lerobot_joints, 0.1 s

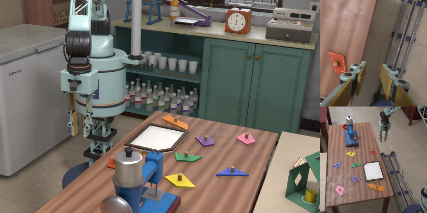R joints -25 48 92 -1 41 19, 796 360 148, 0 -1 -100, 12 -99 1, 37. Torso joints 229. Camera 2113 1201 851, -87 -34 -36, -38 93 4
{"j1.pos": -25.4, "j2.pos": 47.6, "j3.pos": 92.1, "j4.pos": -0.9, "j5.pos": 40.9, "j6.pos": 19.0, "grip.pos": 21, "t1.pos": 228.9}

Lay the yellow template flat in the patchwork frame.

{"j1.pos": -28.9, "j2.pos": 49.1, "j3.pos": 89.1, "j4.pos": -0.1, "j5.pos": 41.8, "j6.pos": 20.4, "grip.pos": 21, "t1.pos": 228.9}
